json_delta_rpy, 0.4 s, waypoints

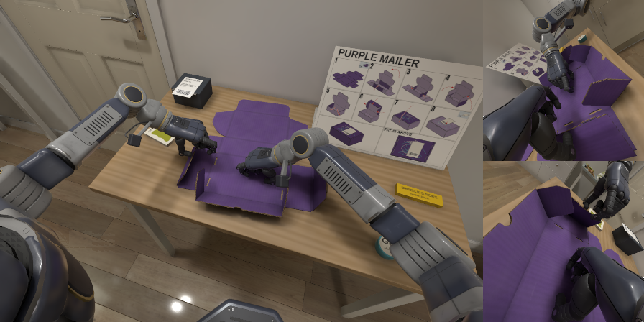R 505 55 779, 1 0 -100, 20 98 1, 29, tips 14 17 107, 16 77 107, 6 44 74, -10 40 66, -22 39 59. L 514 227 845, 3 -21 -98, -14 97 -21, 30, tips 16 -15 107, 16 -77 108, 7 -43 74, -10 -40 66, -21 -39 59. Base. Head 12 52. Camera 102 16 1386, 60 13 -79, 21 -98 0

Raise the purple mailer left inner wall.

{"right": {"position": {"x": -3.2, "y": -2.1, "z": -18.2}, "rotation": {"roll": -0.1, "pitch": 0.7, "yaw": 0.6}, "grip": 0.35, "thumb": {"thumb_x": -2.0, "thumb_y": -3.5, "thumb_z": 2.8}, "index": {"index_x": -1.0, "index_y": 3.2, "index_z": 2.0}, "middle": {"middle_x": -0.3, "middle_y": 0.0, "middle_z": -0.2}, "ring": {"ring_x": -0.1, "ring_y": 0.1, "ring_z": -0.4}, "little": {"little_x": 0.3, "little_y": 0.2, "little_z": 0.8}}, "left": {"position": {"x": 66.4, "y": 24.4, "z": 10.0}, "rotation": {"roll": 4.5, "pitch": 0.9, "yaw": 2.4}, "thumb": {"thumb_x": 0.0, "thumb_y": -1.0, "thumb_z": 0.0}, "index": {"index_x": -0.1, "index_y": 0.3, "index_z": 0.0}, "middle": {"middle_x": 0.0, "middle_y": -0.1, "middle_z": -0.5}, "ring": {"ring_x": -0.1, "ring_y": -0.1, "ring_z": -0.2}, "little": {"little_x": -0.4, "little_y": 0.2, "little_z": 0.2}}, "base": {"forward": 0.0, "left": -0.3, "turn_left": -0.1}, "head": {"pan": -0.4, "tilt": -0.1}}
